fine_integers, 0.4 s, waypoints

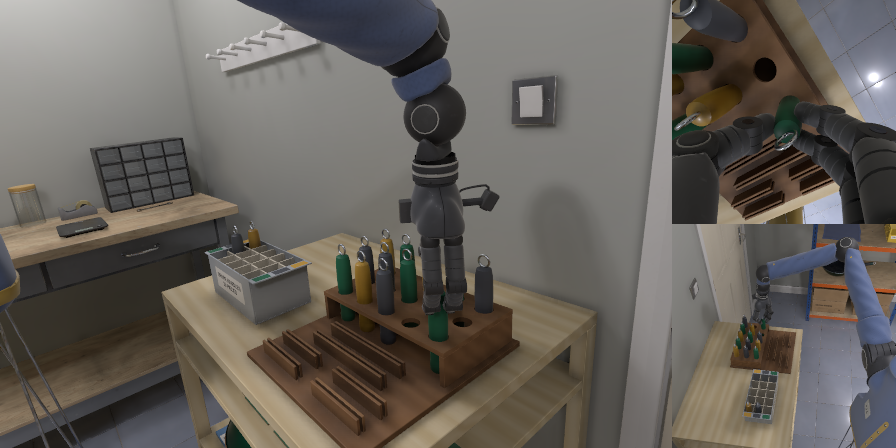R 566 -788 140, 6 5 -100, -75 -66 -8, 15, tips 0 -18 176, 15 19 177, -15 19 178. Base. Camera 67 -1084 432, 68 67 -28, 68 -73 -10
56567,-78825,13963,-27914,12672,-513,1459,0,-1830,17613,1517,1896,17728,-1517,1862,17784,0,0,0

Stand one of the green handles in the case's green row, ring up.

56534,-78832,17425,-27907,12668,-523,36,0,-325,17012,1517,841,17380,-1517,630,17346,2,2,4
